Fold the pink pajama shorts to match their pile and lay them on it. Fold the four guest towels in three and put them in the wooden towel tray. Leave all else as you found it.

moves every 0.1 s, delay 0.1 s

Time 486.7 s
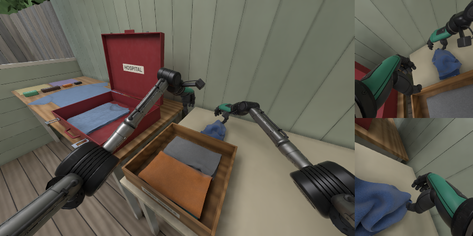C534 R566604400502595530463472589050t515515625i522580626m504579626r487579622l473582609e582570281 L514571375513599509455514412049t515485624i521421625m504421625r487420621l472419610e447563291 E500525

R499514502
R499513502
R499510501
R500507501
hold
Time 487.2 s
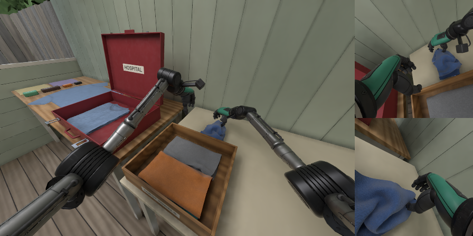C534 R565610401501595530463472589050t515515625i522580626m504579626r487579622l473582609e579570282 L514571375513599509455514412049t515485624i521421625m504421625r487420621l472419610e447563291 E500525

hold
hold
R500500499500501499500t501502500i499498500m500498500r500495500l500496500
R500501499t501511498i499494499m500496499r500494500l500494500
R500501498t500505500i500495500m500495500r500496500l500497500
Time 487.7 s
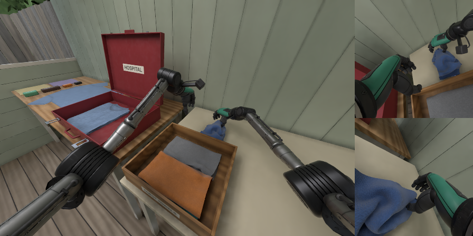C534 R565611401502595531463472589049t515515625i521579626m504579626r487578622l473581609e579571282 L514571375513599509455514412049t515485624i521421625m504421625r487420621l472419610e447563291 E500525

R500501498t500506499m500497499r500496500l500496500
R500501499t501516497i500491499m500494499r500496500l500495500
R501501499t500502500i500496500m500496500r500495500l500497500
R501501499t500500501i500496500m500496500l500497500
R501501498t500501500i500498500m500499500r500496500l500495500
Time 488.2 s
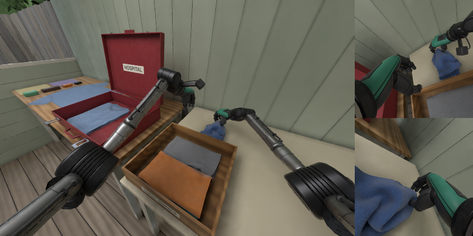C534 R565612400503595530463473589025t516530623i521569625m504571625r487571622l473573610e579571281 L514571375513599509455514412049t515485624i521421625m504421625r487420621l472419610e447563291 E500525

R501501498t502519494i500489497m500495498r500496500
R501501498t503533487i499482494m500491497l500496500
R500501499t503531486i499483494m500491497r500497500l500497500
R500501499t502520491i499487496m500493499r500497500l500497500
Ri500486496m500494499r500496500l500496500
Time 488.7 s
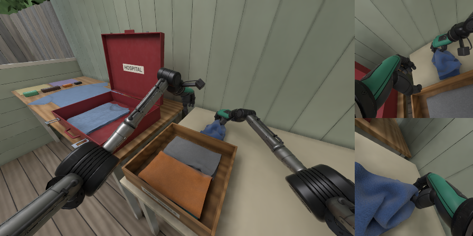C534 R566613399503595531463473589001t516546618i521561623m504563623r487565622l472567610e580572281 L514571375513599509455514412049t515485624i521421625m504421625r487420621l472419610e447563291 E500525

Rt503518491i500484495m500493499r500496500l500496500
Rt503519490i500482494m500492498r500496500l500496500
Rt503520489m501492497r500496500l500497500
Rt502521489i498481493m501492497l500497500
Rm501492497r500498500
